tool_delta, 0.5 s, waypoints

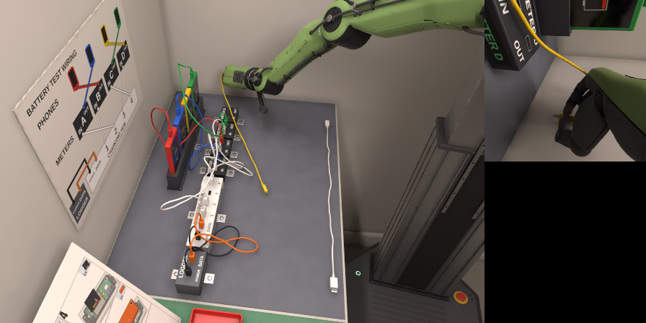R -14 760 1081, 9 56 82, -98 -8 16, 0, tips 18 36 106, 19 55 108, 7 45 63, -10 43 56. Base. Camera 824, 0 73 69, 100 0 0

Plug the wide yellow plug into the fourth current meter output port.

R491499505500500500500t500504498i500495498m500500501r500500501 B500500500
